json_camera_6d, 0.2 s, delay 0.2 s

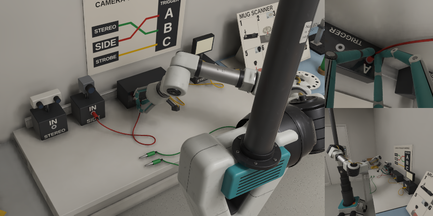R -88 -15 1486, -45 23 86, -82 27 -50, 3, tips 0 -16 199, 5 3 201, -1 -1 200. Camera 995, 7 -76 -64
{"arm": {"position": [-0.088, -0.015, 1.486], "rotation": [0.345, 0.936, -0.066, -0.822, 0.267, -0.503], "gripper": 0.003, "thumb": [0.000, -0.016, 0.199], "index": [0.005, 0.003, 0.201], "middle": [-0.001, -0.001, 0.200]}}

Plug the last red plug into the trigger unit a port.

{"arm": {"position": [-0.094, -0.023, 1.494], "rotation": [0.344, 0.937, -0.065, -0.822, 0.267, -0.503], "gripper": 0.017, "thumb": [0.000, -0.002, 0.194], "index": [-0.019, -0.010, 0.189], "middle": [0.019, -0.011, 0.189]}}
